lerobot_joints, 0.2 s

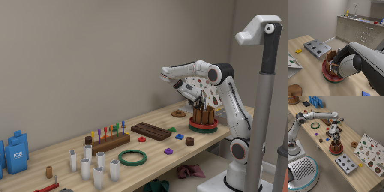R joints 8 27 80 -82 118 119, 593 -268 149, 18 -43 -88, -89 -46 5, 3, tips 21 54 176, 33 79 177, 8 78 177, -15 60 80, -31 60 72. Torso joints 320. Base. Camera -536 1112 734, 73 -62 -29, -64 -77 2
{"j1.pos": 7.6, "j2.pos": 27.3, "j3.pos": 79.6, "j4.pos": -81.7, "j5.pos": 117.6, "j6.pos": 119.0, "grip.pos": 3, "thumb_x.pos": 21.4, "thumb_y.pos": 54.1, "thumb_z.pos": 175.8, "index_x.pos": 33.1, "index_y.pos": 79.2, "index_z.pos": 177.4, "middle_x.pos": 8.4, "middle_y.pos": 78.5, "middle_z.pos": 177.3, "ring_x.pos": -14.6, "ring_y.pos": 60.0, "ring_z.pos": 79.8, "little_x.pos": -31.1, "little_y.pos": 59.5, "little_z.pos": 72.1, "t1.pos": 319.7, "forward.pos": 0.0, "left.pos": 0.0, "turn_left.pos": 0.0}

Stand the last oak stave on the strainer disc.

{"j1.pos": 8.0, "j2.pos": 27.3, "j3.pos": 79.4, "j4.pos": -81.7, "j5.pos": 117.3, "j6.pos": 118.8, "grip.pos": 0, "thumb_x.pos": 23.4, "thumb_y.pos": 74.2, "thumb_z.pos": 168.2, "index_x.pos": 31.4, "index_y.pos": 69.9, "index_z.pos": 173.7, "middle_x.pos": 7.8, "middle_y.pos": 68.6, "middle_z.pos": 172.5, "ring_x.pos": -15.0, "ring_y.pos": 60.5, "ring_z.pos": 79.8, "little_x.pos": -30.4, "little_y.pos": 59.5, "little_z.pos": 71.9, "t1.pos": 319.7, "forward.pos": 0.0, "left.pos": 0.0, "turn_left.pos": 0.0}
